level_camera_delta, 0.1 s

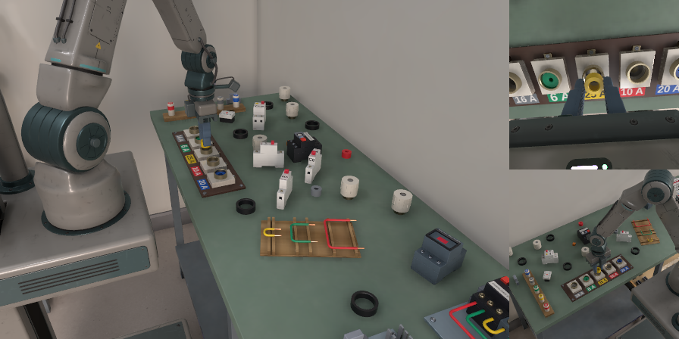R -137 517 1010, 0 100 0, 36 0 -93, 25. Base. Camera 1378, 0 52 85, 100 0 0

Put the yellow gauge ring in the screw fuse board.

R500501501500500500475
